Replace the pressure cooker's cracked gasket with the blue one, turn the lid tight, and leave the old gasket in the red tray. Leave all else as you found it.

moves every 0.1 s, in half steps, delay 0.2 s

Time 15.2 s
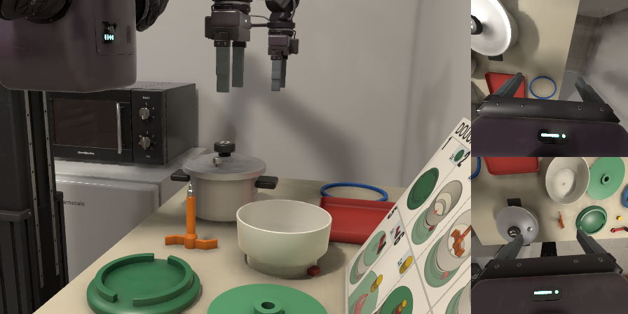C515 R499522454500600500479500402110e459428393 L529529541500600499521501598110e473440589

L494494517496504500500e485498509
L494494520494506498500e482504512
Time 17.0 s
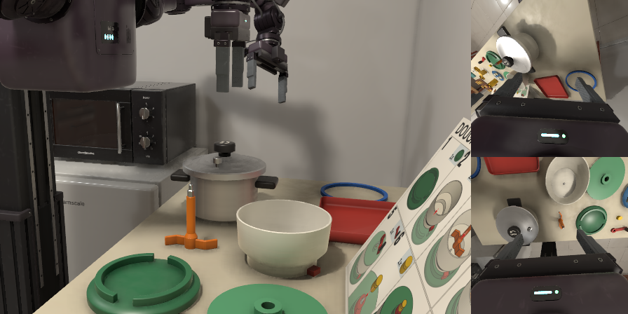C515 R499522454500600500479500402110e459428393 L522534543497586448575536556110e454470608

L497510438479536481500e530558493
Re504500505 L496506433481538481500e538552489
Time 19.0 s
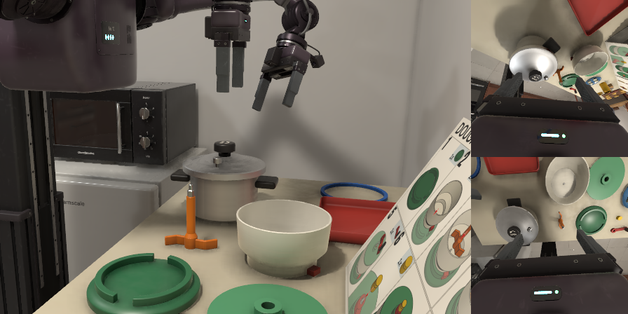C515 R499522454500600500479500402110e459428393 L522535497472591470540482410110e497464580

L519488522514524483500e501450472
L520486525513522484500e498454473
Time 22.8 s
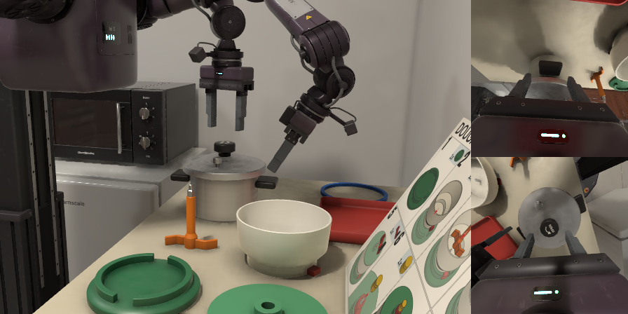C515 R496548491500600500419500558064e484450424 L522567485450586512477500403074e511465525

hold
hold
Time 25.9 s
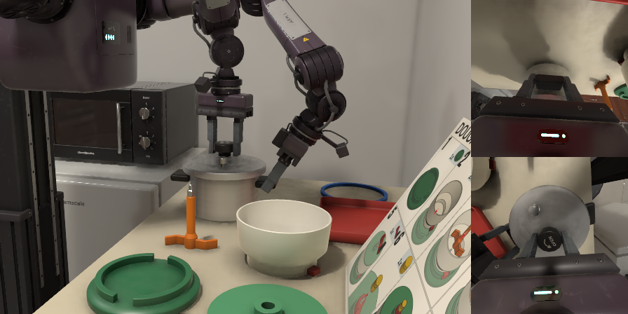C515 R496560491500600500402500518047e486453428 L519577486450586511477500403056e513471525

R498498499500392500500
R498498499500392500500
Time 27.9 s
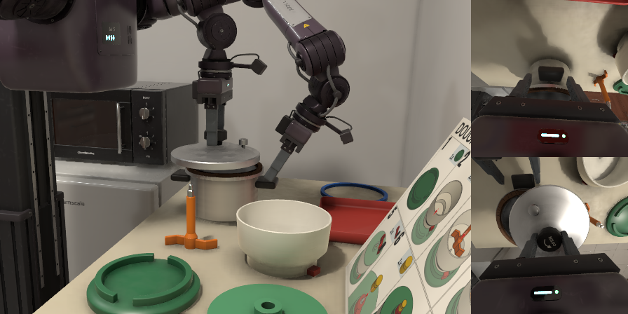C515 R490551471500600500481500402047e471431413 L522566487456589513470500405071e511460530

R473466428 L460476562476554460500e476490632
R477464435 L463480554474550467500e465494620
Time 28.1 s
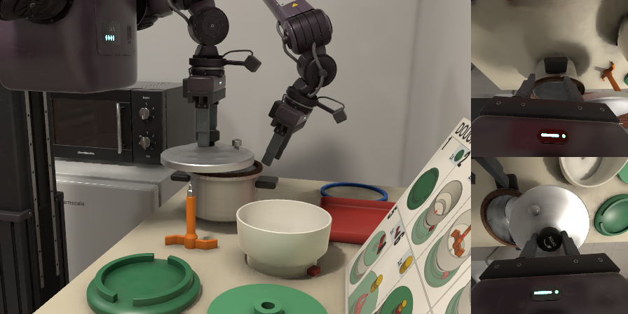C515 R486548460500600500481500402047e466427404 L519562492471595514454499411043e509457546

R481468448 L469486537479538474500e466502597
R487476461 L478490524485526483500
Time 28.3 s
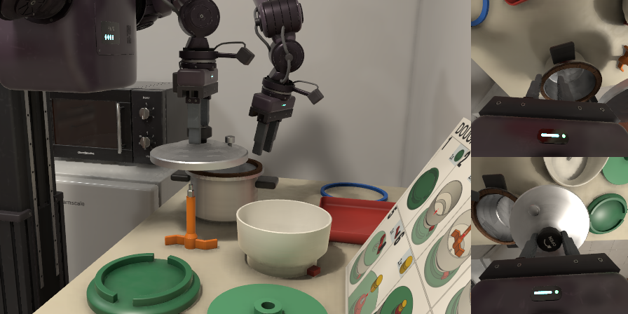C515 R483543451500600500481500402047e459425397 L514559501492599506433499426030e505456560

R495486478 L488494511491516492500
R498494492 L495498504
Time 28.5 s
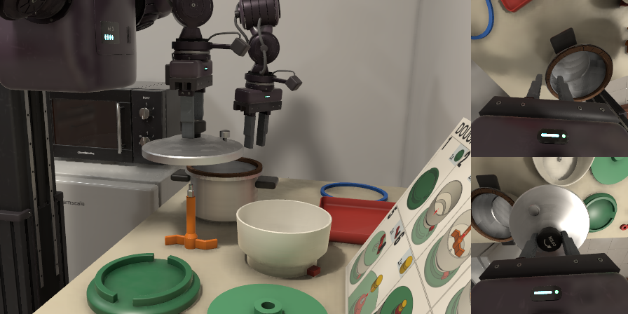C515 R481541448500600500481500402047e455424393 L511558503498600502427500432030e502456569

hold
hold
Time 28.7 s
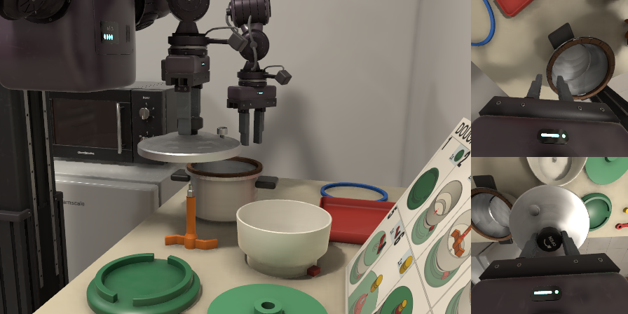C515 R481540446500600500481500402047e454424392 L511557504501600499424500436030e501456571

L496498500
hold
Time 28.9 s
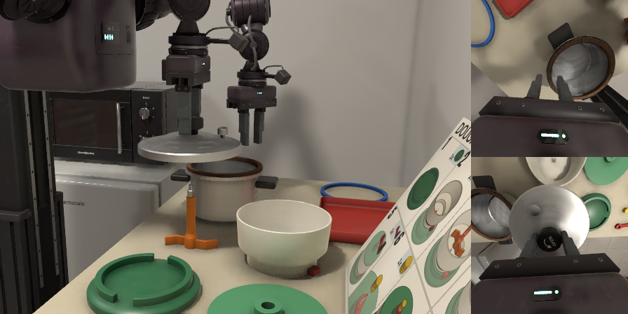C515 R482540446500600500481500402047e454424392 L511557504500600499424500435030e501456570

hold
hold
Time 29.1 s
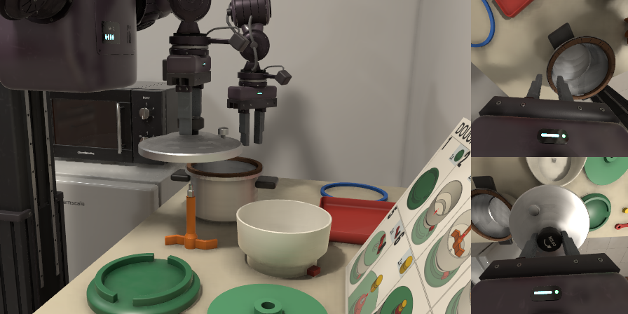C515 R481540446500600500481500402047e454424392 L511557504500600499424500435030e501456570

hold
hold
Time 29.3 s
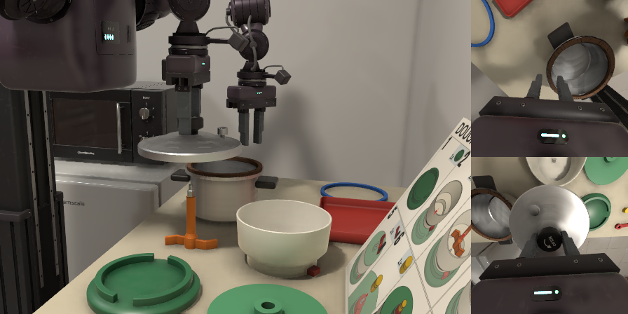C515 R481540446500600500481500402047e454424392 L511557504500600499424500435030e501456570

L497512501500500500492
L498528499
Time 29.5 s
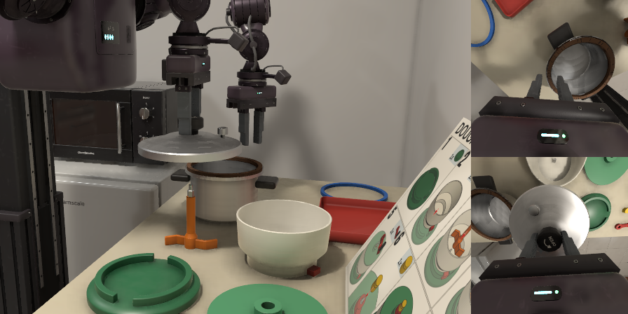C515 R481540446500600500481500402047e454424392 L511557504500600499424500435030e501456570

L499534497
L498534499
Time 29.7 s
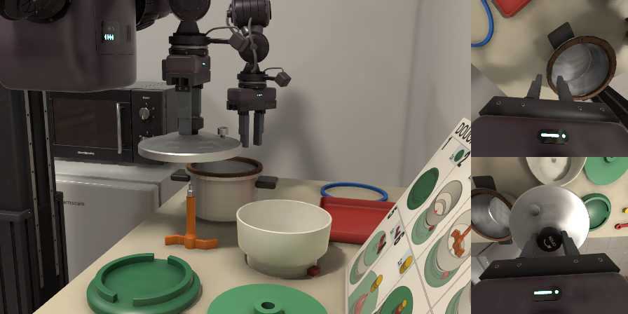C515 R481540446500600500481500402047e454424392 L511560504500600499424499435024e502458570

L498528499
L498520499500500500478
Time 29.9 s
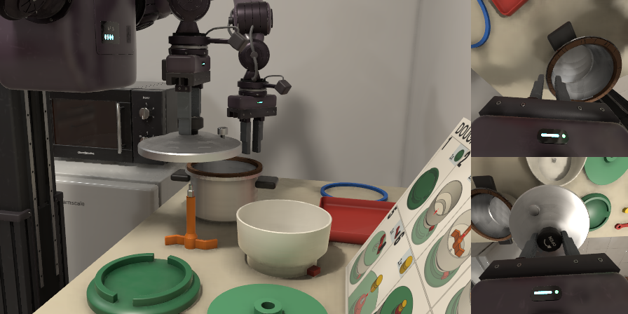C515 R481540446500600500481500402047e454424392 L511564504500600499424499435022e503460569

hold
L497502501
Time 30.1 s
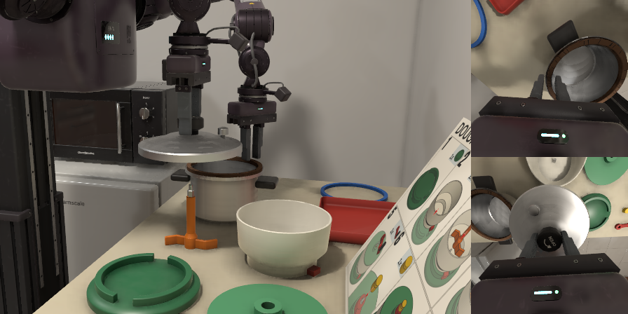C515 R481540446500600500481500402047e454424392 L511567503500600499424499435008e504461568

hold
L497498501
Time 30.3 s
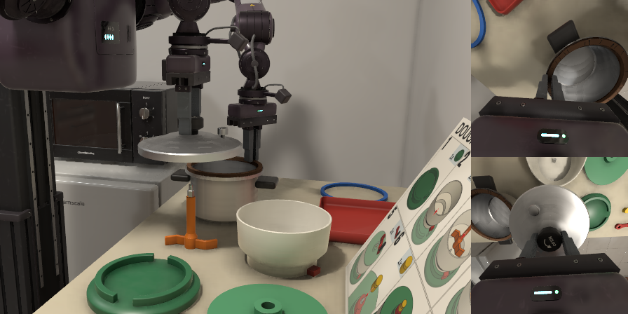C515 R481540446500600500481500402047e454424392 L511567503500600499424500435007e504461568

L503476499500496500500
L512456496500490500500
L546462484500466500500e503482485
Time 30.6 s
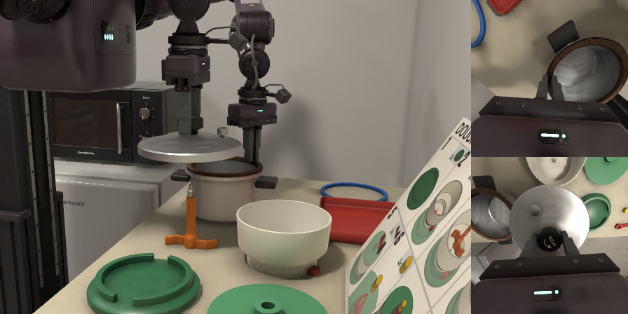C515 R481540446500600500481500402047e454424392 L511566504500600499424499435007e503461568

L579482473500442500500e516496465
L595496466500432500500e524510451
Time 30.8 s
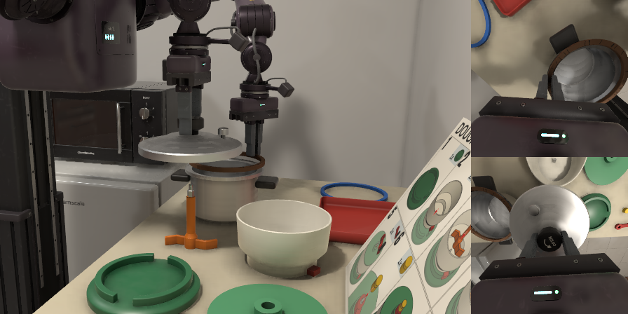C515 R481540446500600500481500402047e454424392 L514561503500600499429499430007e503458567

L598502466501430498500e526516445
R498498499 L600502467501430498500e525520442
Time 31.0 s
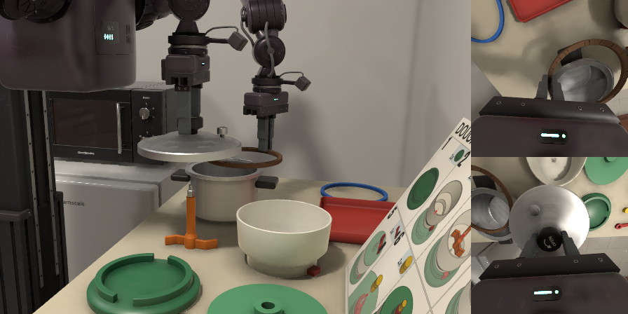C515 R481540446500600500481500402047e454424392 L524560500500600499448499414007e506459562

L596502469499430497500e524524437
L595502471499430497500e522526433
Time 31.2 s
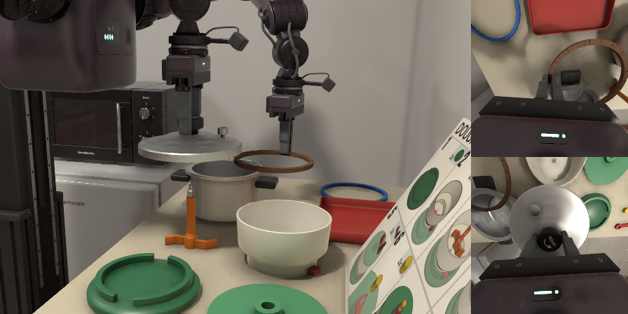C515 R482540446500600500481500402047e454424392 L536561496500600500473500404007e508461556

L593506470498432499500e520532425
L582530472498440499500
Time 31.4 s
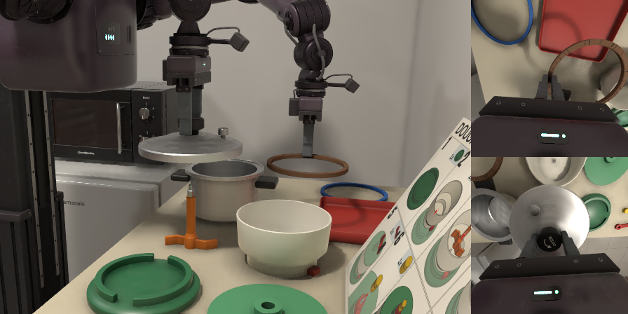C515 R481540446500600500481500402047e454424392 L550561492500600500507500400007e511464549

L565556477501452498500
L536572488501474498500
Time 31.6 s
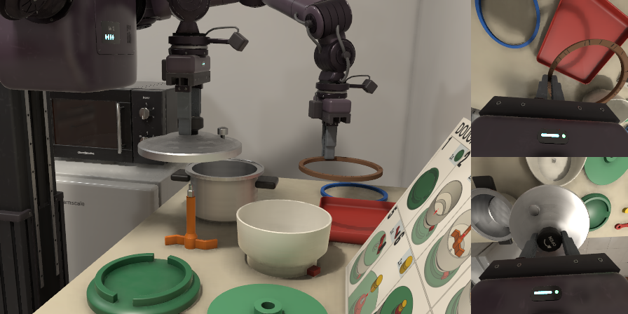C515 R481540446500600500481500402047e454424392 L557563489500600500526500404007e513469541

L509574497499492497500
L498560503
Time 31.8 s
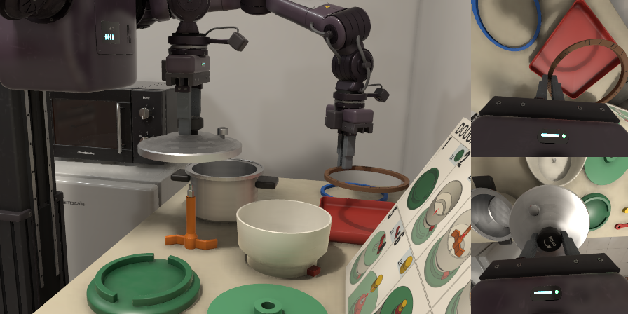C515 R481540446500600500481500402047e454424392 L564570487500600500541500409007e514475534

L495540504
L496520502
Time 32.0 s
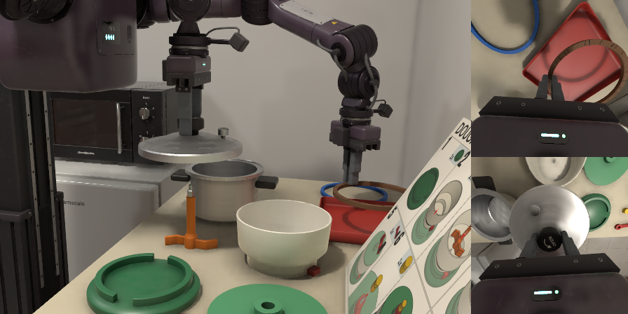C515 R482540446500600500481500402047e454424392 L565578486500600500543500410007e514479533

hold
L497498501
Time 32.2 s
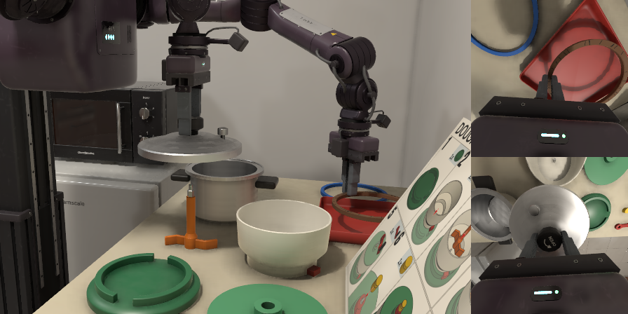C515 R481540446500600500481500402047e454424392 L564582487501600500543500410007e514481533

hold
hold
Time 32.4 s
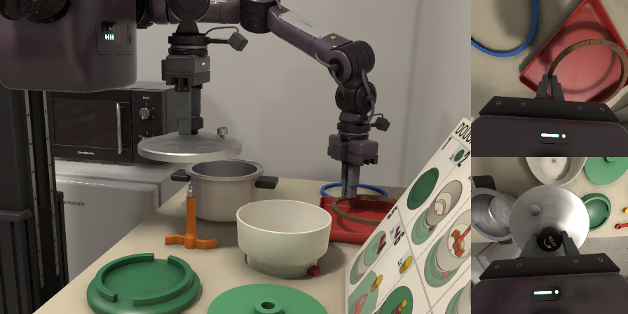C515 R481540446500600500481500402047e454424392 L565582487501600500542500409007e514481533

hold
hold
